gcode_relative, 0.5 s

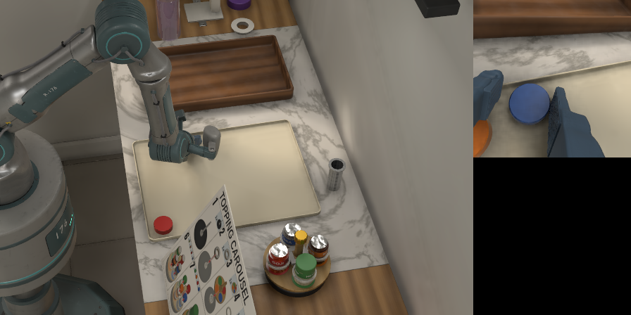R 412 337 25, 6 73 -69, 100 -8 0, 58. Base. Camera 806 -996 1589, -13 63 -76, 97 23 3

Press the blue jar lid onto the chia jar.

G91 G1 X-0.3 Y0.0 Z-0.1 A-0.1 B-0.4 C-0.5 S36.0
